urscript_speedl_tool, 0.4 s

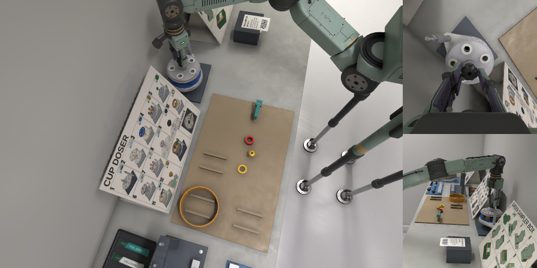R -131 791 638, 0 100 0, 53 0 -85, 36. Base. Camera 961, -6 92 38, 100 7 0

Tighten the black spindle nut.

speedl(in_tool([-0.001, -0.002, 0.000, 0.00, 0.00, 0.01]), a=5)
rq_move(147)
set_base([0.000, 0.000, 0.000])
